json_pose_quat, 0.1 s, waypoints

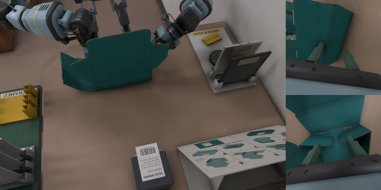R 546 -145 87, 5 2 -100, -100 7 -5, 74. L 563 102 84, -5 -69 -73, 4 72 -69, 52. Base. Camera 1147 -126 799, -47 15 -87, 31 95 0
{"right": {"position": [0.546, -0.145, 0.087], "rotation": [0.024, -0.684, 0.729, -0.010], "gripper": 0.074}, "left": {"position": [0.563, 0.102, 0.084], "rotation": [0.015, -0.029, -0.928, 0.370], "gripper": 0.052}, "base": [0.000, 0.000, 0.000]}

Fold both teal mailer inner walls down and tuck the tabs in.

{"right": {"position": [0.542, -0.146, 0.071], "rotation": [0.015, -0.686, 0.728, -0.011], "gripper": 0.075}, "left": {"position": [0.562, 0.088, 0.086], "rotation": [0.014, -0.029, -0.943, 0.331]}, "base": [0.000, -0.001, 0.000]}
